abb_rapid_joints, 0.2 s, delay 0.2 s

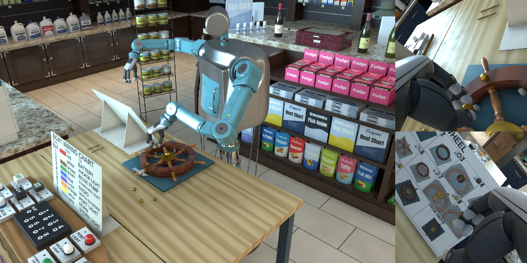R joints -30 83 39 90 108 -67 -42, 398 -521 264, 0 0 -100, 83 56 0, 32, tips 15 23 124, 21 71 126, 4 71 125. L joints 45 29 -63 111 25 -76 47, 454 68 118, 0 0 -100, -94 35 0, 7, tips 14 -35 124, 21 -57 126, 4 -56 125. Torso joints 426. Base. Camera 891 1546 991, -36 -81 -47, -91 42 -3
T_ROB_R: MoveAbsJ [-30.2,82.5,38.7,90.3,107.5,-66.8,-42.3], vmax, fine, tool0;
T_ROB_R: g_MoveTo 32.4;
T_ROB_R: Set_thumb [14.7,23.4,124.3];
T_ROB_R: Set_index [21.4,70.7,125.5];
T_ROB_R: Set_middle [4.0,70.8,125.4];
T_ROB_L: MoveAbsJ [45.3,29.1,-63.3,110.7,24.6,-76.2,47.1], vmax, fine, tool0;
T_ROB_L: g_MoveTo 6.7;
T_ROB_L: Set_thumb [14.3,-34.7,124.5];
T_ROB_L: Set_index [20.7,-57.0,125.6];
T_ROB_L: Set_middle [3.7,-55.9,125.0];
Set_torso [426.0];
Set_base [0.0,0.0,0.0];

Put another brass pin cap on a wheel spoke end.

T_ROB_R: g_MoveTo 32.3;
T_ROB_R: Set_thumb [14.8,23.4,124.4];
T_ROB_R: Set_index [21.4,70.6,125.5];
T_ROB_R: Set_middle [4.0,70.7,125.4];
T_ROB_L: MoveAbsJ [42.3,16.3,-69.4,112.6,13.7,-86.7,54.9], vmax, fine, tool0;
T_ROB_L: g_MoveTo 0.0;
T_ROB_L: Set_thumb [15.9,-48.3,120.4];
T_ROB_L: Set_index [20.1,-47.4,122.2];
T_ROB_L: Set_middle [4.2,-52.4,123.2];
Set_base [-0.1,0.1,0.0];
